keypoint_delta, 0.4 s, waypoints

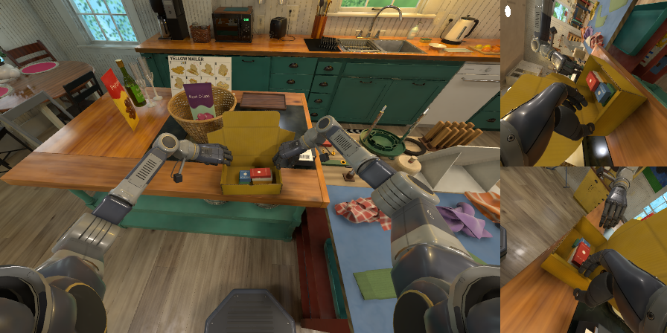R 148 582 501, -6 99 9, -100 -6 -3, 32, tips 15 23 124, 24 70 126, 6 70 125, -10 40 66, -21 39 60. L -119 558 494, 20 87 46, -98 18 9, 37, tips 16 -21 125, 21 -72 125, 4 -73 126, -13 -73 121, -27 -75 109. Base. Head 0 49. Camera 677, 0 76 65, 100 0 0

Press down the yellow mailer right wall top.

R500516500505499499496499499t500500500i500501500m500500500r500500500l500501500 L500500500495501501504500500t500501500i500500500r500500501l500499500 B500500500 E500500
